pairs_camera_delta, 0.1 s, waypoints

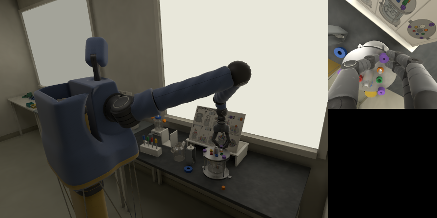R 412 265 1523, 6 94 32, 99 -2 -15, 13, tips 0 -17 176, 15 18 178, -15 17 177. Base. Camera 954, -6 -94 -33

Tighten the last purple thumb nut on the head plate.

position x=+0 y=-1 z=+1 rotation rx=+2.0 ry=+28.5 rz=+9.9 grip=-13 thumb thumb_x=+0 thumb_y=+26 thumb_z=-14 index index_x=+0 index_y=-23 index_z=-10 middle middle_x=+0 middle_y=-22 middle_z=-10 | base forward=+0 left=+0 turn_left=+0.0
